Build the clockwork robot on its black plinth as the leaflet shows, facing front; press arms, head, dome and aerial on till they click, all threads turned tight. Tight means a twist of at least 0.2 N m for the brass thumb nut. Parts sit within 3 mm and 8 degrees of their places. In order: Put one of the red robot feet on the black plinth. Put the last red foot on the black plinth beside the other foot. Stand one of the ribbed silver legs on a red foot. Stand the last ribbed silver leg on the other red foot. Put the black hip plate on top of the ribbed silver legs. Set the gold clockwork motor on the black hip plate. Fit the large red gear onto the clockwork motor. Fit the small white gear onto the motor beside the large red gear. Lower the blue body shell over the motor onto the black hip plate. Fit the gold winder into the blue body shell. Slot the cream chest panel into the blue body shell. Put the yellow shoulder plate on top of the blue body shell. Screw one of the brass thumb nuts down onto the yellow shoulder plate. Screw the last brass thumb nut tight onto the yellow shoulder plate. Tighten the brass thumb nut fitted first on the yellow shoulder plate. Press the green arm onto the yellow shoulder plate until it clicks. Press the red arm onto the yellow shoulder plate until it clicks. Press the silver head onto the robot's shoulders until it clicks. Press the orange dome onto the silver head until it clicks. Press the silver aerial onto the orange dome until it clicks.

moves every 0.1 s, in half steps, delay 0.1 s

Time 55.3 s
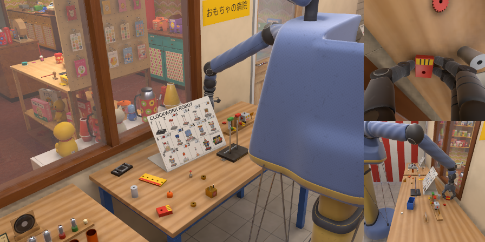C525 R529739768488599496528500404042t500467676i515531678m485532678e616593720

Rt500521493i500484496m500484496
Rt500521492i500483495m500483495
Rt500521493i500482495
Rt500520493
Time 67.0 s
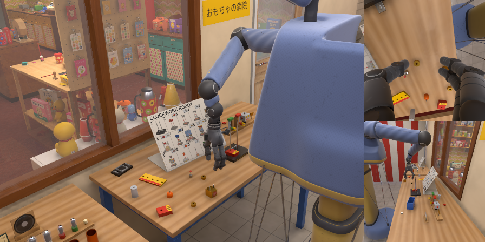C525 R524720610498600495552497415073t500451677i515547678m485548678e564597703

R422510424492432500500e419504450
R420508423491432502500e420498446
R417508419491430504500
R416510416491430504500
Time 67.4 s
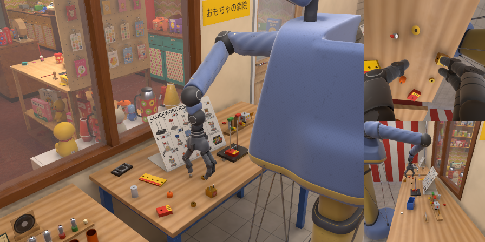C525 R508721596502599490585493448073t500451677i515547678m485548678e550597693

R414512414490432506500
R414512414490436508500e426502427
R416512416490444506500e427494423
R419510419490450506500
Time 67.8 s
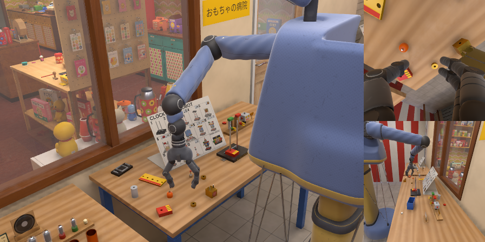C525 R487724575506598484600495504073t500451677i515547678m485548678e527597672

R429508429492460507500
R445506443495472505500
R460506459497482505500
R473504472497490503500
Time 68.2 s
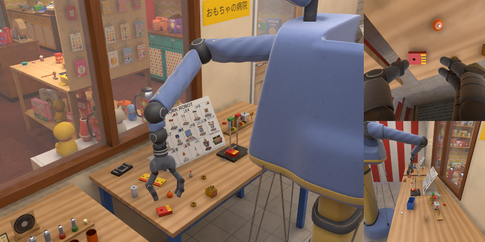C525 R472726561508598481595498531073t500451677i515547678m485548678e517598659

R485502484
R495502493500498502500
hold
R500502498
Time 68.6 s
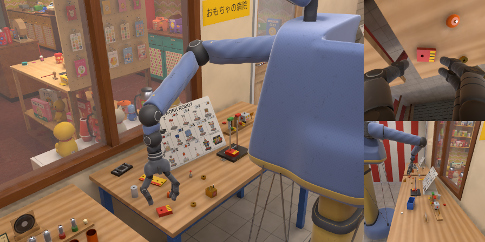C525 R469726558508598480594500535073t500451677i515547678m485548678e516598657

hold
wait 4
R502500500
hold
hold
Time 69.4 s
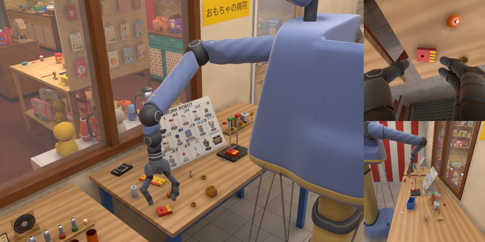C525 R469726558508598480594500535073t500451677i515547678m485548678e516598657

R500502498
hold
R502508498
R504526501
R505542503
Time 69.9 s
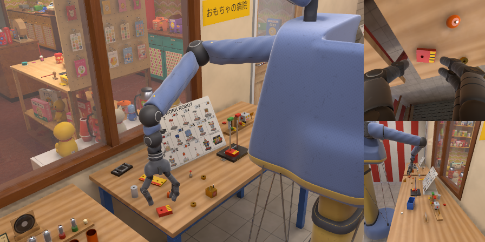C525 R469729558508598480594500535073t500451677i515547678m485548678e516600657

R503548503
R504546501
R502534500
R502520498
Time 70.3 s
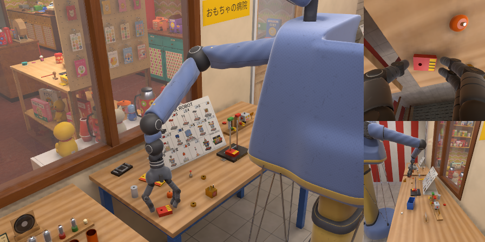C525 R470738559508598480594500535073t500451677i515547678m485548678e516606656

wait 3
R500502498
hold
hold
R500504500
